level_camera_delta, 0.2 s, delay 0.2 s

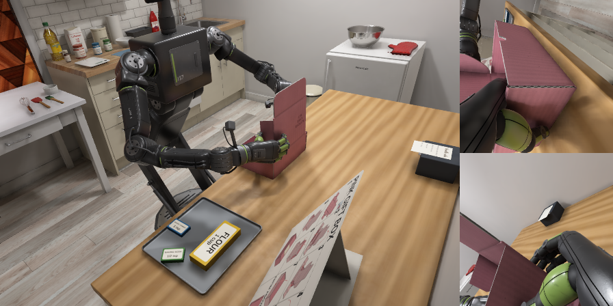R 116 521 872, 42 14 89, 90 -1 -43, 62, tips 14 -8 124, 21 70 125, 4 70 125, -12 71 122, -27 71 109. L 193 656 1060, 43 81 -40, 67 1 74, 3, tips 16 -32 124, 25 -50 124, 5 -51 123, -12 -50 121, -27 -50 109. Base. Camera 1519, -4 55 83, 100 7 0

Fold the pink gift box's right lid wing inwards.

R502500505500504500486t501512501i500496499m500499499r500494500l500496500 L499516503501501500497t502465484i495514492m500505497r500503499l499500501 B500500500
